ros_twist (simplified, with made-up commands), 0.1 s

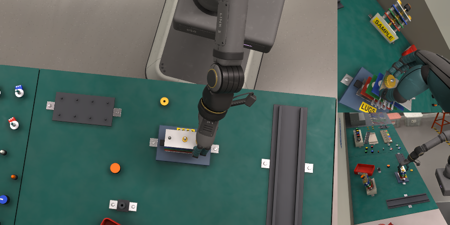R 499 64 111, 2 -12 -99, 100 -2 2, 34, tips 13 16 104, 19 62 105, 4 63 105. Base. Camera 703 50 1344, -20 -6 -98, -27 96 -1

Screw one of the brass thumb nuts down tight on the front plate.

twist: {linear: {x: 0.000, y: 0.000, z: 0.000}, angular: {x: -0.01, y: 0.05, z: 1.08}}
gripper: {position: 0.033}
thumb: {thumb_x: 0.000, thumb_y: 0.000, thumb_z: 0.000}
index: {index_x: 0.000, index_y: 0.000, index_z: 0.000}
middle: {middle_x: 0.000, middle_y: 0.000, middle_z: 0.000}
cmd_vel: {linear: {x: 0.000, y: 0.000}, angular: {z: 0.00}}
